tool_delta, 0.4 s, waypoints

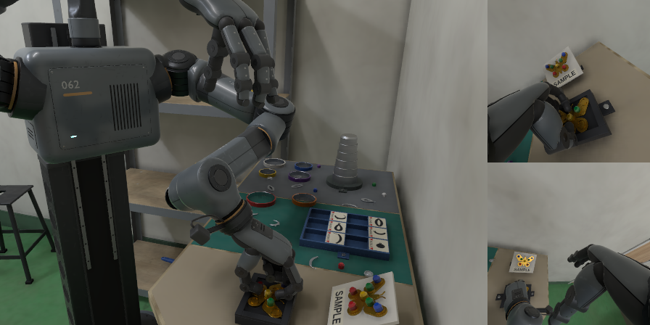R -11 68 491, 0 100 0, 63 0 -77, 96, tips 17 -13 122, 29 106 123, 6 107 125, -18 107 121. L 47 420 519, 0 100 0, -100 0 9, 10, tips 17 -28 107, 26 -65 109, 6 -44 73, -13 -40 64. Base. Camera 440, 0 33 94, 100 -1 0

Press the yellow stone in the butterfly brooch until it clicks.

R500500500 L499502491500500500501t500500500i499500500m500500503r500500502 B500500500
